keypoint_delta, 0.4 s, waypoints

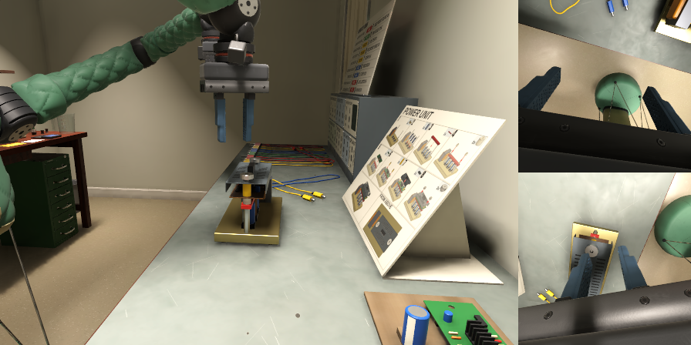R -43 82 610, 0 100 0, -94 0 -34, 36. L -128 3 1031, 0 100 0, -4 0 -100, 110. Camera 1107, 0 24 97, 100 -1 0

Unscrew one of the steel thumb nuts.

R517512533502501467498501530 L500500501501501499501501499
